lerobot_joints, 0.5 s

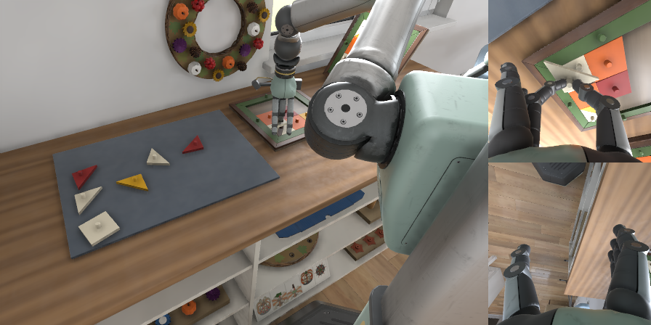R joints 144 31 -115 119 -73 42 113, 424 -140 247, -1 -1 -100, 47 88 -1, 126, tips 0 -75 145, 23 74 147, 0 74 147, -23 74 147. L joints 124 -20 125 114 58 21 14, 472 373 71, -1 -1 -100, 97 23 -1, 7, tips 0 13 144, 23 -86 142, 0 -12 146, -23 -80 145. Torso joints 674. Base. Camera -406 294 646, 73 16 -67, 24 -97 3
{"right_j1.pos": 143.9, "right_j2.pos": 31.0, "right_j3.pos": -115.3, "right_j4.pos": 119.4, "right_j5.pos": -72.6, "right_j6.pos": 41.9, "right_j7.pos": 112.6, "right_grip.pos": 100, "right_thumb_x.pos": 0.0, "right_thumb_y.pos": -75.3, "right_thumb_z.pos": 145.1, "right_index_x.pos": 23.0, "right_index_y.pos": 73.7, "right_index_z.pos": 146.7, "right_middle_x.pos": 0.0, "right_middle_y.pos": 73.7, "right_middle_z.pos": 146.7, "right_ring_x.pos": -23.0, "right_ring_y.pos": 73.7, "right_ring_z.pos": 146.7, "left_j1.pos": 123.8, "left_j2.pos": -19.8, "left_j3.pos": 125.4, "left_j4.pos": 113.6, "left_j5.pos": 57.6, "left_j6.pos": 20.5, "left_j7.pos": 13.9, "left_grip.pos": 6, "left_thumb_x.pos": 0.0, "left_thumb_y.pos": 12.8, "left_thumb_z.pos": 144.5, "left_index_x.pos": 23.0, "left_index_y.pos": -86.4, "left_index_z.pos": 141.7, "left_middle_x.pos": 0.0, "left_middle_y.pos": -11.9, "left_middle_z.pos": 146.1, "left_ring_x.pos": -23.0, "left_ring_y.pos": -79.5, "left_ring_z.pos": 144.8, "t1.pos": 674.3, "forward.pos": 0.0, "left.pos": 0.0, "turn_left.pos": 0.0}

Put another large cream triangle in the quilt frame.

{"right_j1.pos": 143.9, "right_j2.pos": 31.0, "right_j3.pos": -115.3, "right_j4.pos": 119.5, "right_j5.pos": -72.6, "right_j6.pos": 41.9, "right_j7.pos": 112.7, "right_grip.pos": 100, "right_thumb_x.pos": 0.0, "right_thumb_y.pos": -75.3, "right_thumb_z.pos": 145.1, "right_index_x.pos": 23.0, "right_index_y.pos": 73.6, "right_index_z.pos": 146.8, "right_middle_x.pos": 0.0, "right_middle_y.pos": 73.6, "right_middle_z.pos": 146.7, "right_ring_x.pos": -23.0, "right_ring_y.pos": 73.6, "right_ring_z.pos": 146.8, "left_j1.pos": 121.2, "left_j2.pos": -17.0, "left_j3.pos": 135.4, "left_j4.pos": 89.4, "left_j5.pos": 55.6, "left_j6.pos": 29.4, "left_j7.pos": 34.5, "left_grip.pos": 0, "left_thumb_x.pos": 0.0, "left_thumb_y.pos": 5.8, "left_thumb_z.pos": 141.1, "left_index_x.pos": 23.0, "left_index_y.pos": -89.1, "left_index_z.pos": 139.8, "left_middle_x.pos": 0.0, "left_middle_y.pos": 0.7, "left_middle_z.pos": 140.8, "left_ring_x.pos": -23.0, "left_ring_y.pos": -79.1, "left_ring_z.pos": 145.0, "t1.pos": 674.2, "forward.pos": 0.0, "left.pos": 0.0, "turn_left.pos": 0.0}
